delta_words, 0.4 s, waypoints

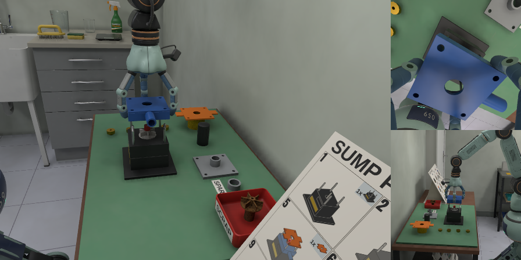R -103 262 643, 0 100 0, 26 0 -96, 103, tips 0 -57 147, 54 29 147, -53 29 147. Base. Camera 435, 3 45 90, 100 -6 0

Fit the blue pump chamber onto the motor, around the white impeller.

R down 6 away 1 cw 1 close 15t500511500i481492500m519492500 B500500500
